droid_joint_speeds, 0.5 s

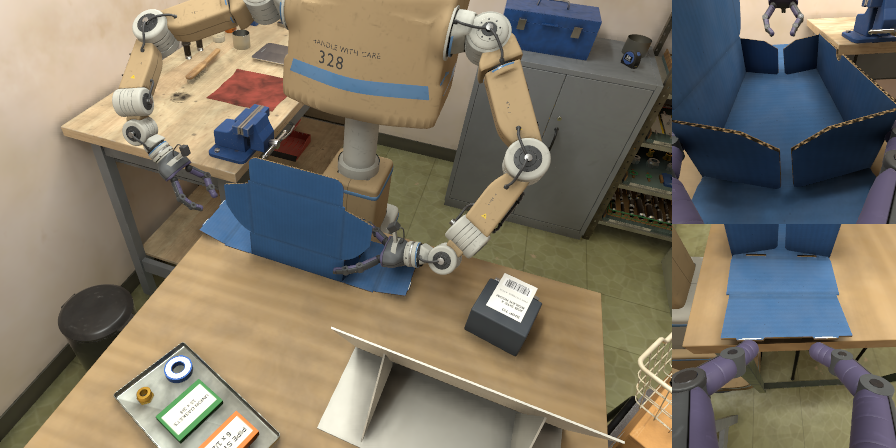R joints 54 64 -86 80 -42 36 111, 351 -311 49, 7 75 -66, 100 -7 3, 44, tips 0 -31 146, 0 30 147. L joints 47 37 -93 66 -14 50 124, 358 97 45, -2 -97 -25, -100 2 0, 126, tips 0 87 138, 0 -86 138. Torso joints 652. Base. Camera 1158 335 887, -69 -24 -68, -36 93 4

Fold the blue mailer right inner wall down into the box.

[-0.11, -0.13, 0.00, -0.14, 0.08, -0.03, 0.02, 0.65, 0.000, 0.000, 0.000, 0.000, 0.000, 0.000, 0.00, 0.00, 0.00, 0.00, 0.00, 0.00, 0.00, 0.00, 0.000, 0.000, 0.000, 0.000, 0.000, 0.000, 0.000, 0.000, 0.000, 0.000]
